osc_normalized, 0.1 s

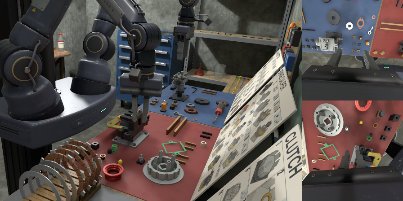R 403 -98 110, 1 0 -100, -95 -32 -1, 16. L 380 332 224, 0 0 -100, 0 -100 0, 60. Base. Camera 687 -714 411, -36 87 -34, 91 40 8

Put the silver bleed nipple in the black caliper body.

[0.034, -0.047, -0.026, -0.007, 0.003, 0.308, 0.70, 0.000, 0.000, 0.000, 0.000, 0.000, 0.000, -0.09, 0.000, 0.000, 0.000]
